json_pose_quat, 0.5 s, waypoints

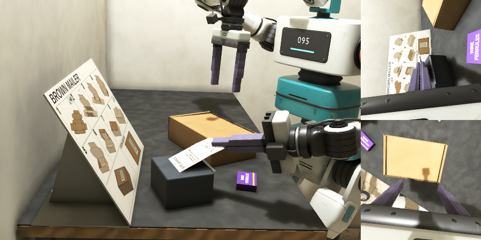R 432 -34 1038, 4 0 -100, -1 -100 0, 99. L 647 233 970, 52 -82 -23, -33 6 -94, 0. Camera 1147 877 1282, -50 -81 -30, -86 51 4
{"right": {"position": [0.432, -0.034, 1.038], "rotation": [0.000, 1.000, -0.006, 0.022], "gripper": 0.099}, "left": {"position": [0.647, 0.233, 0.970], "rotation": [0.095, -0.311, 0.721, -0.611], "gripper": 0.000}}

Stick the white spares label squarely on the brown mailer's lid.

{"right": {"position": [0.504, -0.020, 1.038], "rotation": [0.001, 1.000, -0.006, 0.017]}, "left": {"position": [0.567, 0.166, 1.013], "rotation": [0.122, -0.326, 0.711, -0.611]}}
